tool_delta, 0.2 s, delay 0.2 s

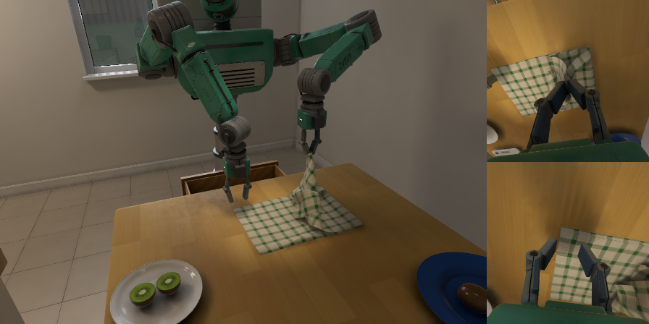R -38 512 813, -1 100 0, 95 0 31, 36. L 193 397 884, -1 100 -1, 95 1 31, 3. Base. Camera 675, -2 44 90, 100 4 0

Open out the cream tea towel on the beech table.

R496525518500500500497 L499507496499500500497 B500500500
